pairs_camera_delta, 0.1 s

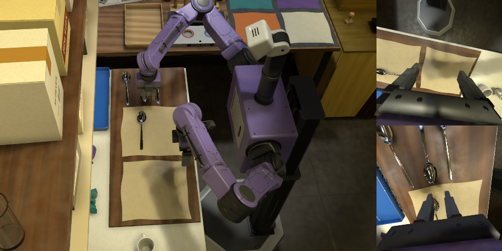R -165 -123 1883, -6 59 80, 100 -2 9, 28. L -15 91 1617, -6 58 81, 10 81 -58, 94. Base. Camera 1540, 6 -59 -81

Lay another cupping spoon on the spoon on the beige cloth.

R: position x=+13 y=-44 z=+40 rotation rx=+0.3 ry=+0.2 rz=-0.1 | L: position x=+0 y=+0 z=+0 rotation rx=-0.1 ry=+0.0 rz=+0.0 | base forward=+0 left=+0 turn_left=+0.0
